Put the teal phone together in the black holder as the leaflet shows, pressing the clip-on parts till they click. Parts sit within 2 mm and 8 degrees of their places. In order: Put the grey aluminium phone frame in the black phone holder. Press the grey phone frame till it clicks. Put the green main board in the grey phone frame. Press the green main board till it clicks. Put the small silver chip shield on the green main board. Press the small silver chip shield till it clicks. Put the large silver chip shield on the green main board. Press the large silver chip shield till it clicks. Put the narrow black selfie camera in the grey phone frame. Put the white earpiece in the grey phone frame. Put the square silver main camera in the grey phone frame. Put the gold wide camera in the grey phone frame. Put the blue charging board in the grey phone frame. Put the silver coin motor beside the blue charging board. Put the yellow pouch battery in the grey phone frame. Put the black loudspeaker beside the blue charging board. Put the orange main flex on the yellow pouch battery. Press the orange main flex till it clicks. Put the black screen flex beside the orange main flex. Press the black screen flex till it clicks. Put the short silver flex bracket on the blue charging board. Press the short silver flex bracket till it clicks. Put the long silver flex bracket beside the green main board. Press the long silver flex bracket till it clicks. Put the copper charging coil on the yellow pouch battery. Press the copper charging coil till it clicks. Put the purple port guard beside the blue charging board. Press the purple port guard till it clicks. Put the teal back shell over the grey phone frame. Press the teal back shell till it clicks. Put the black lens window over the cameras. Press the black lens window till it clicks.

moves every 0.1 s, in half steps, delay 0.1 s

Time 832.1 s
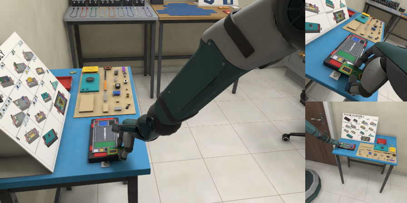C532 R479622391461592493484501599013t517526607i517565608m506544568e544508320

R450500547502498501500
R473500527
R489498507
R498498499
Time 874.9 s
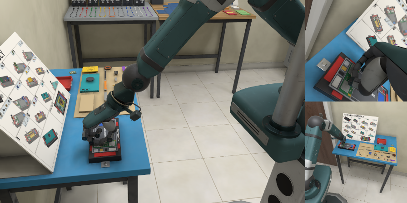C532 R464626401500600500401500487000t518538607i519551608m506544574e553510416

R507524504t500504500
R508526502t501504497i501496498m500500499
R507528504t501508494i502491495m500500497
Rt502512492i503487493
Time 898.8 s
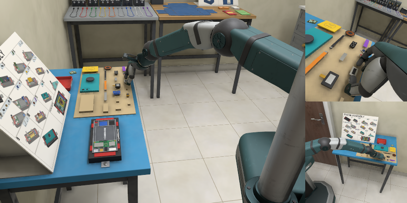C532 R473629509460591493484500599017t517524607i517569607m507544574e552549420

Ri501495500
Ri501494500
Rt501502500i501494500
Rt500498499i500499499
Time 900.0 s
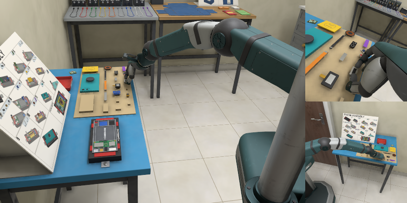C532 R473629509460591493484500599010t517529607i518563608m507544569e552549420

R497462484
R491464449500494500500
R486482412500490500500
R481494385500488500500
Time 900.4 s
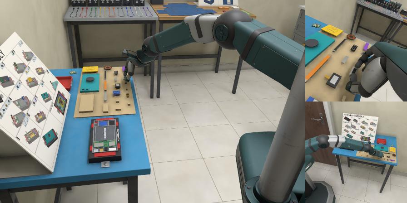C532 R472624504460591492482500598009t517529607i518563608m507544569e552541417

R478498374498486499500
R476498369498484499500
R474498368498482499500
R474496368498482499500
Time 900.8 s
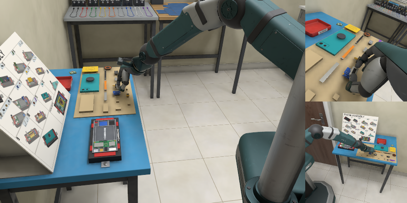C532 R468623479461591489472500596009t518529607i518563608m507544569e551525407

R474498368498480499500
R474498366498480499500
R474498366498480499500
R474498366498478499500
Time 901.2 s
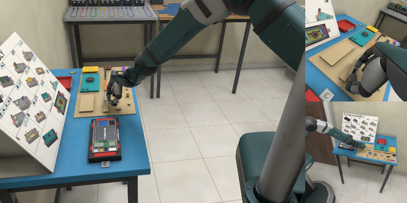C532 R463622451463591483460500591009t518529607i518563608m507544569e549516396

R473498366500478500500
R473496366500478500500
R474498366498478499500
R476498369498478499500
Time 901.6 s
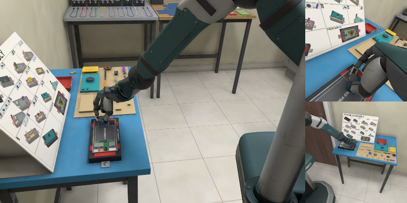C532 R458622424466591478446500584009t518529607i518563608m507544569e547511385

R476498373498478499500
R479496393500480500500
R484498417500484500500
R490500453
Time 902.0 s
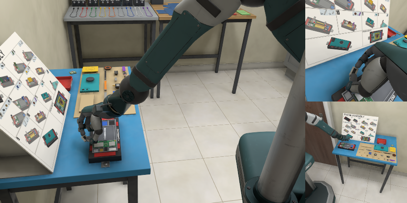C532 R454622399470591473433500575009t518529607i518563608m507544569e545508375

R496500480
hold
hold
hold
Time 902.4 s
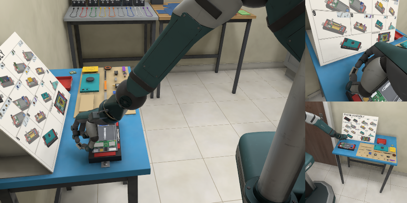C532 R453622393471591471431501572009t518529607i518563608m507544569e544508372

hold
B504500499
B515500496
B530500493
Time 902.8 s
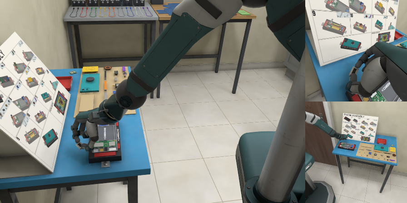C532 R453621394471591472431500572009t518529607i518563608m507544569e545508373

B544500490
B554499487
B558499485
B556499487
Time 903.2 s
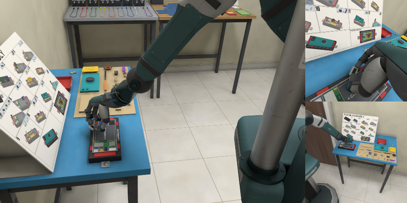C532 R458622419470591473434501575009t518529607i518563608m507544569e548508391

B549500489
B538500491
B524500494
B510500499
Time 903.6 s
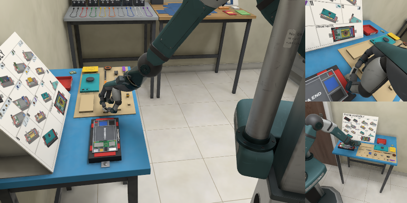C532 R464622442469591473436501577009t518529607i518563608m507544569e554508413

B508500508
B515500518
B526501530
R501500504 B536501541
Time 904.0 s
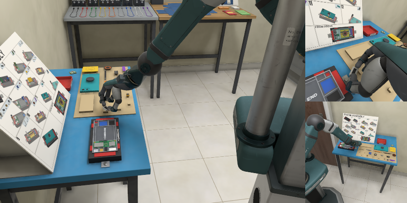C532 R463621442470591472433501574009t518529607i518563608m507544569e554508418

B545502551
R500500500 B552503560
R500500500 B558504567
B564504571
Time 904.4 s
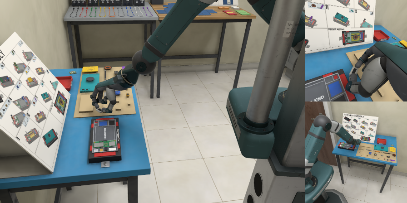C532 R457621437475591468422501563009t518529607i518563608m507544569e552508427

B567505574
R500500500500500500500 B569505578
B570505578
B570505577
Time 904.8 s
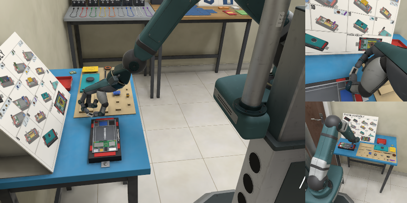C532 R451621430483591463410501544009t518529607i518563608m507544569e546508441

B568505576
B564505572
B558504565
R500500500 B552503557
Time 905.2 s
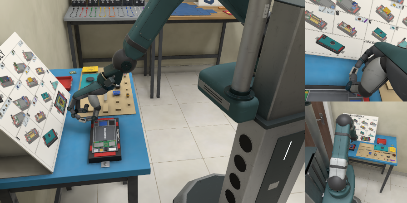C532 R447621422491591460403501522009t518529607i518563608m507544569e536508454

B545503549
B537502541
B527501530
R500500500 B517501518
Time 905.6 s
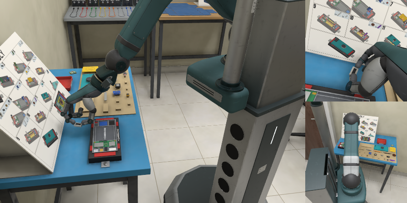C532 R445622417497591459400501509009t518529607i518563608m507544569e528508462

B508501509
R499498502
hold
hold
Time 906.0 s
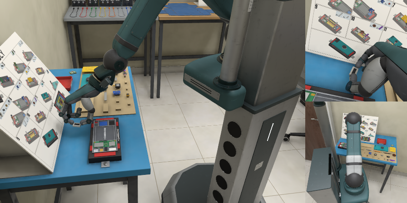C532 R444621417498591459400501507009t518529607i518563608m507544569e526508464

hold
hold
R518500489500496500500 B500500500
R539500476500492500500
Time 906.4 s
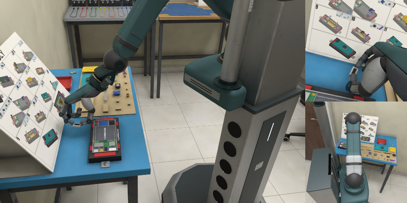C532 R445621417498591459400501506009t518529607i518563608m507544569e526508464

R561500465500488500500
R577500453500486500500
R589500444500482500500
R594500441500482500500
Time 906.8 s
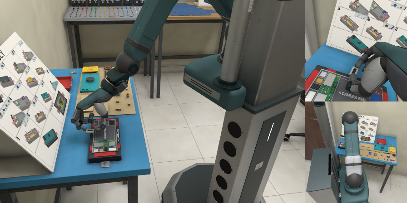C532 R458621408501591459400500497009t518529607i518563608m507544569e531505461

R583500448501484498500
R563500459500486500500
R535500475
hold
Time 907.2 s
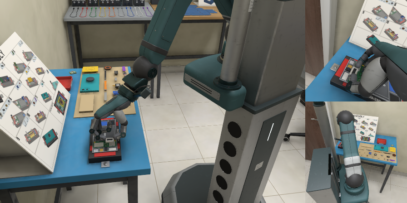C532 R473622399506591460401500486009t518529607i518563608m507544569e537502457

hold
hold
hold
R505508491500496500500
R507518483502494501500
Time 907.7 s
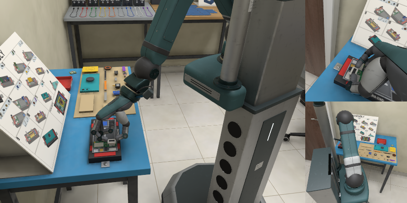C532 R474622398506591460401500486009t518529607i518563608m507544569e538502456

R506518487
R503514497500498500500
R500506500
R500502500
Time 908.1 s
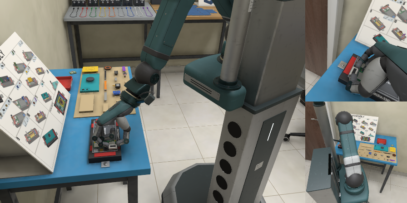C532 R475625396507592461401500483009t518529607i518563608m507544569e537504454

hold
hold
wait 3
R499502502
R499504502
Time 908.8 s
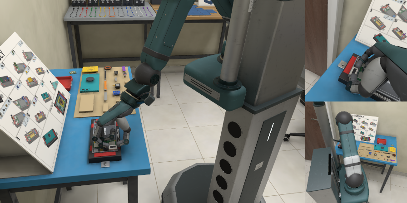C532 R475625396507592461401500483009t518529607i518563608m507544569e536504454

R499504502
hold
R500502500
hold
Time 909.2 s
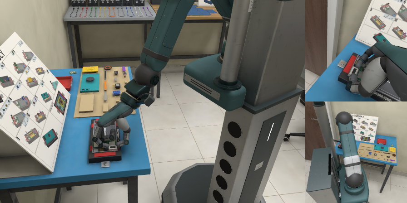C532 R475626396507592461401500483009t518529607i518563608m507544569e536504454

R500500500
Rt499501499i500497500
Ri500499500
Rt500499500i500501500
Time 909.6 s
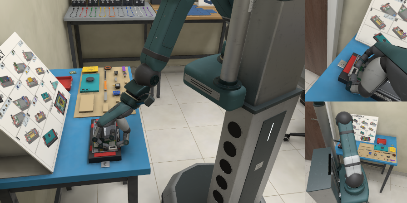C532 R475626396507592461401500483009t517529607i518563608m507544569e536505454

Rt500496500i500503499
Rt500495501i500504499
Rt500497500
Ri499503500m500500502
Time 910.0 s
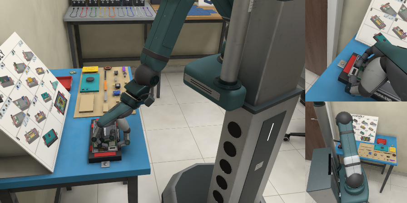C532 R475626396507592461401500483015t517525607i518566607m507544569e536505454

Rt500501499m500500504
Rm500500504
Rm500500503
hold
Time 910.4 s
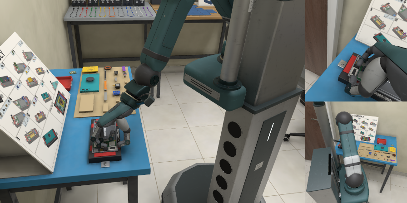C532 R475626396507592461401500483016t517525606i517568607m507544573e536505454

hold
R505488506t500501500i500499500
R513476512500500500500t500502500i500498500m500500499
R531478528t500501500i500499500m499500501
R549486545500502500500t500502500i500498500m500500499
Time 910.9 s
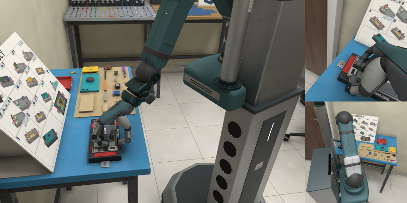C532 R476624397507592461401500483014t517526606i517567607m507544573e538503455

R558492556t500501500i500499500m500500501
R561494559500502500500t500501500i500498500m500500499
R554496550500502500500i500499500m500500501
R541498538t500501499i500498499m500500499
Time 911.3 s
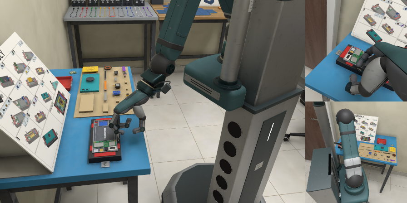C532 R487621408506592460401499484012t517528606i517566607m506543573e544496461

R523500520501502498500t500501500i500499500m500500501
Rt500502500i500498500m500500498
Rt500501500i500499500m500500501
Ri500501500
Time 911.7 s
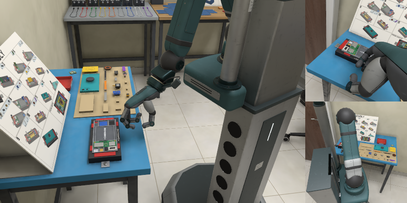C532 R493621413506592460401500486009t517529606i518564607m506543573e546494463

B500500499
Rt500499501 B500500492
B500500478
R499500502 B500500462
B500500449
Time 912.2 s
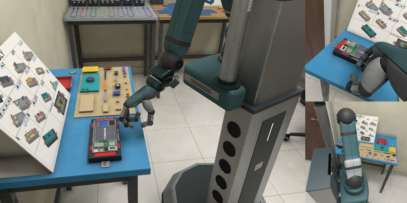C532 R491621416505592460401500488010t517529606i518565607m506543574e546494464

B500500438
B500500431
R499500502 B500500427
B500500427
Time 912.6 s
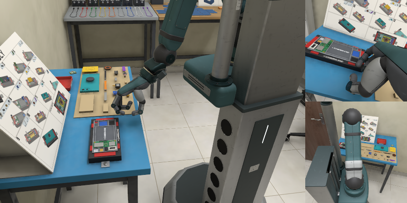C532 R482621434498592460400500505010t517529607i518565607m506543574e544494472

B500500431
B500500439
B500500449
B500500463
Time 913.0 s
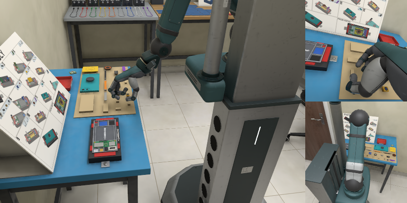C532 R476621457490592461403500526010t517529607i518565607m506543574e544494481

R501498498 B500500478
B503500492
R501500498 B511500496
B524500492
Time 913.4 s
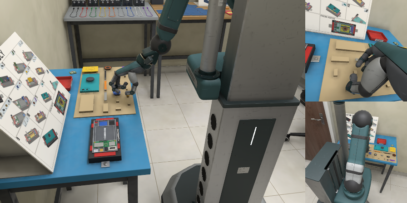C532 R474621466487592462406500533010t517529607i518565607m506543574e545494485

B538500486
B550499481
B557499477
B562499476
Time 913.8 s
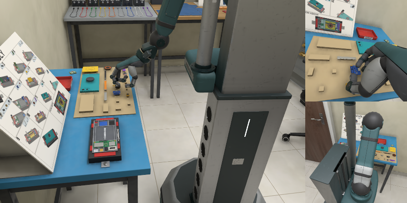C532 R473621484486592463407500536010t517529607i518565607m506543574e544494501

B562499477
B559499477
B552499480
B542499484
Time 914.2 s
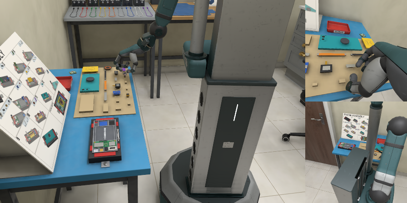C532 R471621518483592463409500542010t517529607i518565607m506543574e543494530

B529499490
B515500496
hold
hold
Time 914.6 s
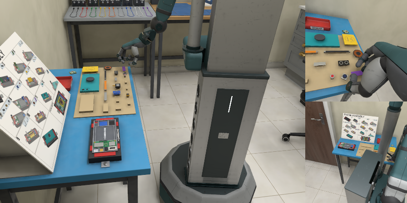C532 R472621536482591464411500545010t517529607i518565607m506543574e544494545

hold
hold
R497514491500498500500 B500500500
R493528481
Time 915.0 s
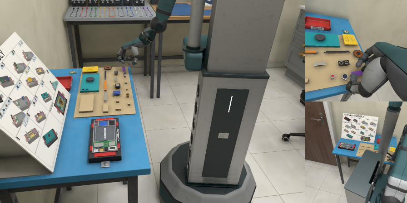C532 R472621535482592464411500545010t517529607i518565607m506543574e544494545

R491538481498496499500
R493540483
R497532489
R499520496
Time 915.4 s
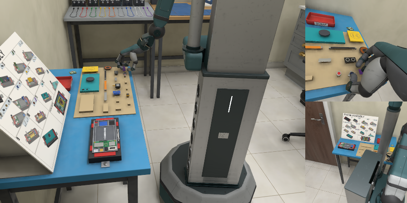C532 R470628531483591463410501543010t517529607i518565607m506543574e537499543

R500508500
hold
hold
Rt500505500i500495501
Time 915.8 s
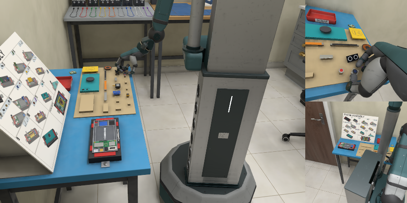C532 R470631531483591463410501543010t517529607i518565607m506543574e534501543

hold
Ri500495500
Ri501494500
Ri501494500
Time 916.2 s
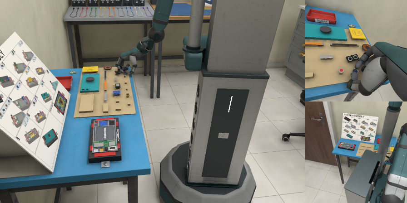C532 R470631531483591463410501543004t517533607i518561608m506543574e534501543

Rt500498499i500499499
Rt500500498i500499498m500500499
Rt501501498m500500497
Rt501502499i501497499
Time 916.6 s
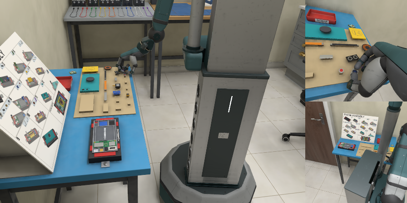C532 R470631531483591463410501543004t517532606i518558608m506543574e534501543

Rm500500497
Rm500500497
hold
hold
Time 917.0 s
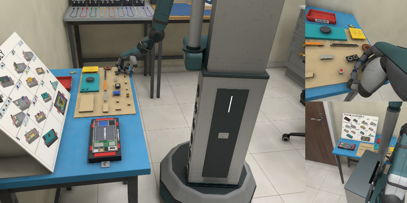C532 R470631531483591463410501543003t518533606i519558608m507543569e534501543

R500482500
R496464499
R470460497
R439468494500498500500
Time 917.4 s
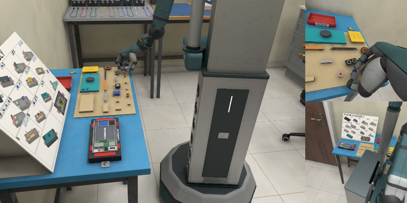C532 R469626531483591463410501543003t518533606i519558608m507543569e537499543

R415478490
R407486488
R419490492
R439494494
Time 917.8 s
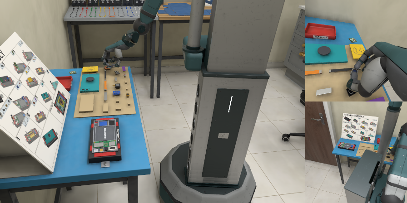C532 R451622529484591463409501542003t518533606i519558608m507543569e535500542

R467496498
hold
hold
hold
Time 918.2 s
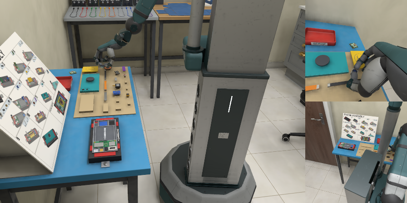C532 R445622528484591463409501542003t518533606i519558608m507543569e532503542

R500500500
hold
B499500503
B494500512
B487500526
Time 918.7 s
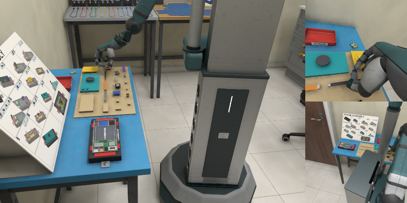C532 R445622527483591462409501542003t518533606i519558608m507543569e532503542

B481499541
R501500496 B476499553
R501500498 B471498562
B467498569
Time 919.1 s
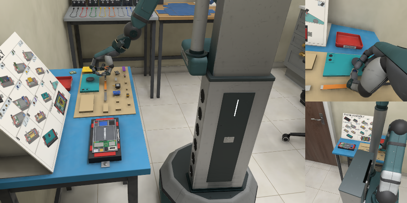C532 R447622500488591461405501530003t518533606i519558608m507543569e531503528

B464498574
B463497576
R502498501 B463497577
B465498572
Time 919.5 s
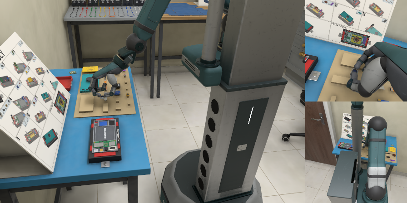C532 R459622454498591459400501508003t518533606i519558608m507543569e534503501

B468498565
B472498559
R500500500 B477499548
B483499535
